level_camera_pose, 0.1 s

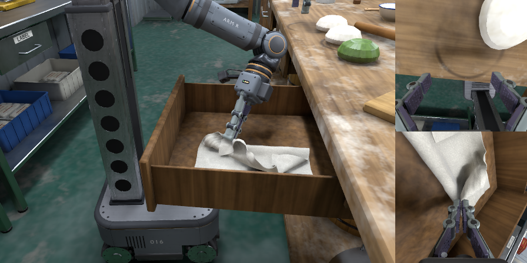R 71 396 602, -43 74 -52, -47 -67 -57, 2. L 355 225 1128, 0 100 0, 1 0 -100, 106. Camera 1079, -1 54 84, 100 3 0
R518599401457574448453433443002 L589556532500600500501500400106

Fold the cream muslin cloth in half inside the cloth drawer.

R518600402457574449453433443000
